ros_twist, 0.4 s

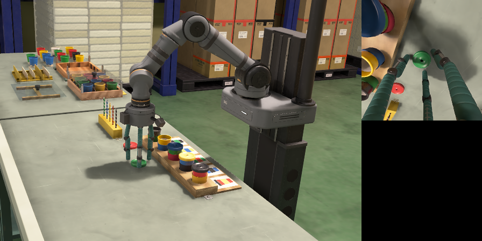R 550 58 21, 0 0 -100, 34 94 0, 69. Base. Camera 1111 1427 706, -44 -83 -34, -89 44 6

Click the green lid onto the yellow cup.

twist: {linear: {x: -0.001, y: 0.001, z: -0.016}, angular: {x: 0.00, y: 0.00, z: 0.00}}
gripper: {position: 0.069}
cmd_vel: {linear: {x: 0.000, y: 0.000}, angular: {z: 0.000}}
